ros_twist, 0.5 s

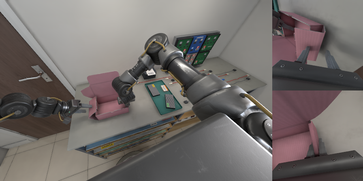R 513 -111 26, 46 -6 -89, -13 -99 0, 10. L 518 150 80, 19 -58 -79, 9 81 -58, 52. Base. Camera 119 -30 605, 60 -26 -76, -39 -92 0

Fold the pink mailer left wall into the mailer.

right_twist: {linear: {x: 0.000, y: 0.000, z: 0.000}, angular: {x: 0.00, y: 0.00, z: 0.00}}
right_gripper: {position: 0.009}
left_twist: {linear: {x: -0.005, y: -0.104, z: -0.009}, angular: {x: 0.45, y: -0.22, z: 0.09}}
left_gripper: {position: 0.046}
cmd_vel: {linear: {x: 0.000, y: 0.000}, angular: {z: 0.000}}
